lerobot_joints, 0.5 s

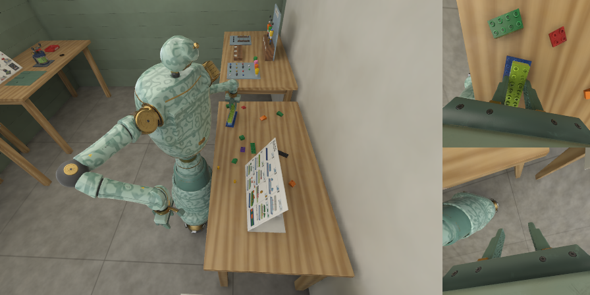R joints 37 96 -62 126 -126 74 166, 282 -432 178, 0 0 -100, 48 -88 1, 50. L joints -39 8 61 114 77 -112 100, 31 538 66, 1 2 -100, 93 36 1, 31. Torso joints 391. Base. Camera 711 -605 1087, -39 54 -74, 83 55 -3
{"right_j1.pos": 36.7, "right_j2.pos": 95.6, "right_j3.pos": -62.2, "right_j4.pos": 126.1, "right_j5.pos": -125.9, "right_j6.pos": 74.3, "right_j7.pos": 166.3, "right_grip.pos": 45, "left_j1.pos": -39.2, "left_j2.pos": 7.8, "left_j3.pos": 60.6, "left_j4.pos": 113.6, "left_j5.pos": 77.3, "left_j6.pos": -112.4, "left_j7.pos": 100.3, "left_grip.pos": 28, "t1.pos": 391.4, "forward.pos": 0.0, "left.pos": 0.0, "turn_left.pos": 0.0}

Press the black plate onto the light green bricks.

{"right_j1.pos": 36.7, "right_j2.pos": 95.6, "right_j3.pos": -62.2, "right_j4.pos": 126.0, "right_j5.pos": -125.9, "right_j6.pos": 74.3, "right_j7.pos": 166.4, "right_grip.pos": 45, "left_j1.pos": -39.4, "left_j2.pos": 7.8, "left_j3.pos": 60.7, "left_j4.pos": 113.8, "left_j5.pos": 77.5, "left_j6.pos": -112.4, "left_j7.pos": 99.9, "left_grip.pos": 44, "t1.pos": 391.5, "forward.pos": 0.0, "left.pos": -0.1, "turn_left.pos": 0.0}
